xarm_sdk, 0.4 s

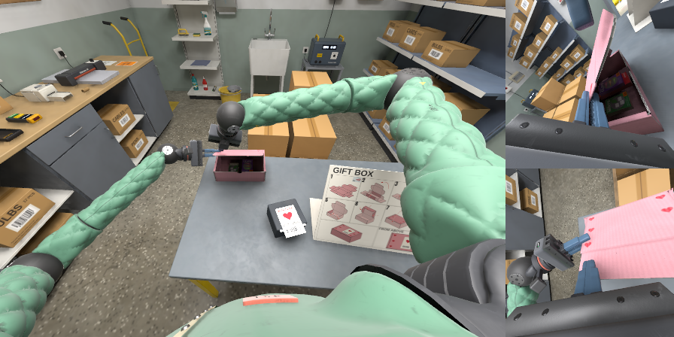R 685 -19 220, 43 21 -88, -16 -94 -30, 0. L 756 0 134, 8 -97 -24, -55 16 -82, 5. Base. Head -13 47. Camera 141 -18 676, 66 -16 -74, -23 -97 0
right.set_servo_cartesian([685.2, -19.2, 220.4, -161.1, -21.7, -16.6])
right.set_gripper_position(0)
left.set_servo_cartesian([756.2, -0.1, 134.5, -106.2, -31.4, -166.6])
left.set_gripper_position(38)
base.move(0.0, 0.0, 0.0)
head.move(-13.4, 47.0)

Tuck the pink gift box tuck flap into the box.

right.set_servo_cartesian([684.8, -21.6, 220.1, -161.1, -21.7, -16.6])
right.set_gripper_position(2)
left.set_servo_cartesian([756.3, 0.5, 134.1, -106.2, -31.6, -166.7])
left.set_gripper_position(0)
